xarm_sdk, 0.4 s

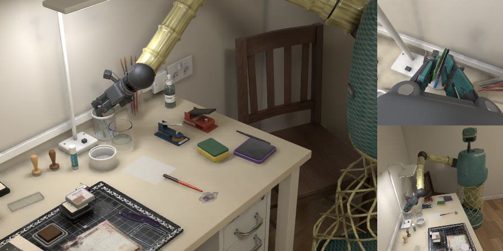R 988 -234 120, 66 -38 -65, -59 -80 -12, 18. Camera 744 1540 1073, -3 -86 -51, -100 5 -3
arm.set_servo_cartesian([987.9, -234.0, 119.9, -169.3, -48.5, -44.4])
arm.set_gripper_position(136)

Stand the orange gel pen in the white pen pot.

arm.set_servo_cartesian([964.8, -216.5, 161.1, -165.0, -46.7, -50.5])
